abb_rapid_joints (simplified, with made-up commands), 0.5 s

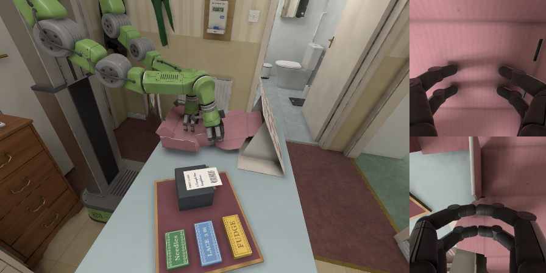R joints -9 16 28 46 21 -85 -56, 653 -118 66, 34 0 -94, 0 100 -1, 0, tips 19 -8 130, 18 5 130, -18 6 130, -18 -7 130. L joints -22 1 48 33 30 -98 -38, 500 27 10, 1 -1 -100, 1 100 -1, 60, tips 18 38 139, 18 -38 140, -18 -40 140, -18 40 139. Torso joints 801. Base. Camera 677 -747 553, -11 79 -61, 98 18 6
T_ROB_R: MoveAbsJ [-9.3,16.4,28.2,46.5,21.1,-85.1,-55.8], v10, fine, tool0;
T_ROB_R: g_MoveTo 0.0;
T_ROB_R: Set_thumb [18.5,-8.2,129.9];
T_ROB_R: Set_index [18.4,4.9,130.3];
T_ROB_R: Set_middle [-18.4,6.0,129.9];
T_ROB_R: Set_ring [-18.4,-6.9,129.9];
T_ROB_L: MoveAbsJ [-21.9,1.1,48.2,33.1,30.2,-98.3,-38.5], v10, fine, tool0;
T_ROB_L: g_MoveTo 60.2;
T_ROB_L: Set_thumb [18.3,37.9,139.0];
T_ROB_L: Set_index [18.4,-38.3,139.5];
T_ROB_L: Set_middle [-18.4,-40.2,139.8];
T_ROB_L: Set_ring [-18.4,39.8,139.4];
Set_torso [801.1];
Set_base [0.0,0.0,0.0];

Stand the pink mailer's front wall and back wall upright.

T_ROB_R: MoveAbsJ [-9.9,3.7,36.3,56.4,24.4,-92.4,-53.1], v150, fine, tool0;
T_ROB_R: Set_thumb [18.5,-6.2,129.4];
T_ROB_R: Set_index [18.4,2.2,128.6];
T_ROB_R: Set_middle [-18.4,4.8,128.8];
T_ROB_R: Set_ring [-18.4,-4.8,128.3];
T_ROB_L: MoveAbsJ [-21.8,2.2,45.3,32.1,28.9,-95.4,-39.4], v30, fine, tool0;
T_ROB_L: g_MoveTo 75.1;
T_ROB_L: Set_thumb [18.3,38.7,140.3];
T_ROB_L: Set_index [18.4,-52.4,142.6];
T_ROB_L: Set_middle [-18.4,-38.3,140.9];
T_ROB_L: Set_ring [-18.4,45.8,142.4];
Set_torso [799.7];
